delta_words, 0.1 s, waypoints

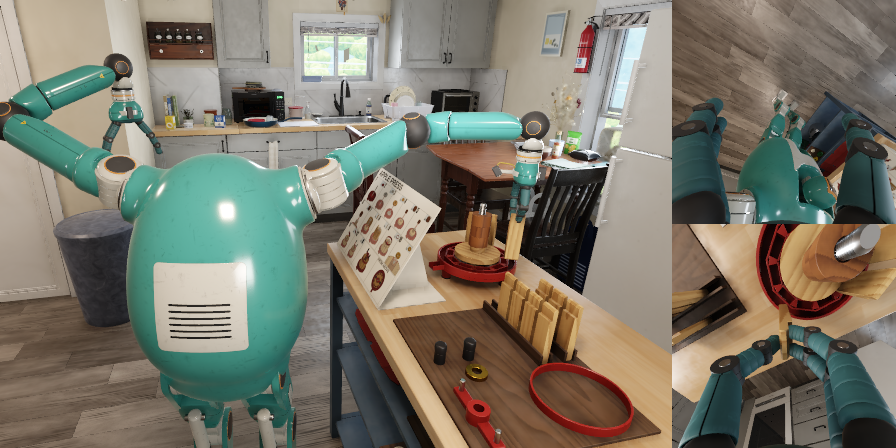R 487 392 1081, 0 100 0, 22 0 98, 4, tips 0 -10 145, 12 11 146, -12 10 146. L -591 267 1255, 0 100 0, 76 0 65, 126, tips 0 75 145, 12 -74 147, -12 -74 147. Base. Camera 605, 0 36 93, 100 -1 0

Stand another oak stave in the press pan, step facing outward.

R right 6 up 9 away 49 cw 32 close 4t500527484i500478489m500478489 L right 0 B500500500
